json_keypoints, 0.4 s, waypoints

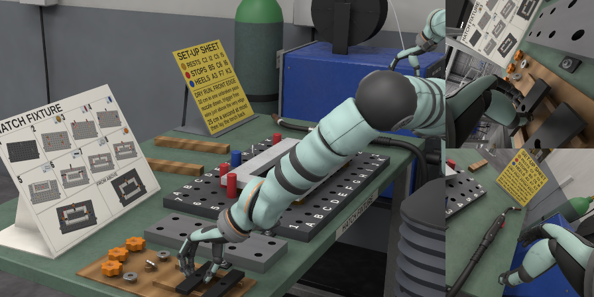R 411 -439 187, 0 0 -100, 100 -8 0, 64, tips 13 1 104, 18 78 105, 3 77 105. L 359 597 6, 10 22 -97, -98 -12 -13, 20, tips 12 -22 104, 17 -55 105, 3 -55 105. Base. Camera -351 1454 623, 58 -75 -32, -79 -61 0
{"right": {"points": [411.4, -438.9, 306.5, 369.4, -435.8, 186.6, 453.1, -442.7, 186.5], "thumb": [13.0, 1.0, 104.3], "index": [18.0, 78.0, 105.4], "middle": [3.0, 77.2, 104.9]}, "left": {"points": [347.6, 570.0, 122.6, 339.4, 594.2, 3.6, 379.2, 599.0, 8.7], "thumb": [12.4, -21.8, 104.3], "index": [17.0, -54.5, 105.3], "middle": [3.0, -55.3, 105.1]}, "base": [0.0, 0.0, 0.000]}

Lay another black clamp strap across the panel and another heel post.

{"right": {"points": [411.3, -439.0, 306.7, 369.3, -435.6, 186.8, 453.0, -442.6, 186.6], "thumb": [13.1, 0.3, 104.3], "index": [18.2, 77.6, 105.5]}, "left": {"points": [352.2, 560.4, 176.1, 351.3, 585.6, 58.1, 376.6, 588.6, 61.3], "thumb": [15.5, -46.5, 95.4], "index": [16.7, -37.9, 99.4], "middle": [3.4, -47.0, 102.1]}}
